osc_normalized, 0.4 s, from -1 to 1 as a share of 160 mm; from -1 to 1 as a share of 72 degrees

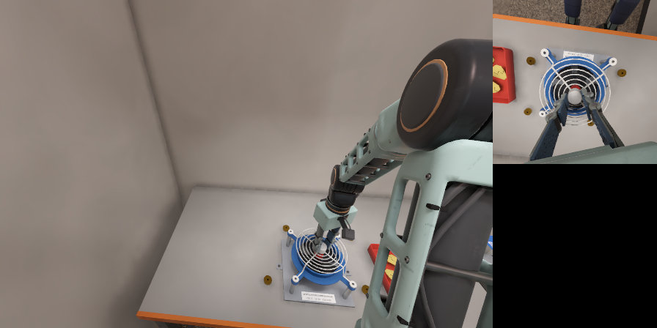R 420 -66 967, 0 0 -100, -39 92 0, 30. Base. Camera 7 144 1574, 81 9 -59, 11 -99 0

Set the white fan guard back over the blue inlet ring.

[-0.001, 0.002, -0.030, 0.000, 0.000, 0.000, 0.65, 0.000, 0.000, 0.000]
